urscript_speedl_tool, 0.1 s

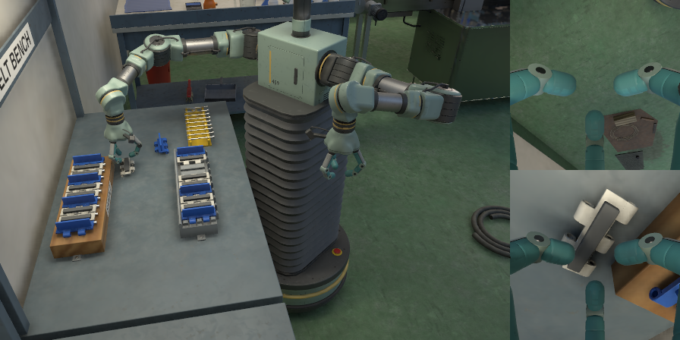R -480 893 1336, 0 100 0, -97 0 -25, 38, tips 0 -27 133, 23 13 133, -23 13 133. L 229 751 1031, 0 100 -1, -19 1 98, 36, tips 0 26 132, 23 -13 132, -22 -13 132. Base. Camera 942, -1 58 81, 100 1 0

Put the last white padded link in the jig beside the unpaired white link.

speedl(in_tool([0.000, 0.000, 0.000, 0.00, 0.00, 0.00]), a=5) # right
rq_move(187) # right
set_thumb([0.000, 0.000, 0.000]) # right
set_index([0.000, 0.000, 0.000]) # right
set_middle([0.000, 0.000, 0.000]) # right
speedl(in_tool([0.000, 0.000, 0.000, 0.00, 0.00, 0.00]), a=5) # left
rq_move(191) # left
set_thumb([0.000, 0.000, 0.000]) # left
set_index([0.000, 0.000, 0.000]) # left
set_middle([0.000, 0.000, 0.000]) # left
set_base([0.000, 0.000, 0.00])
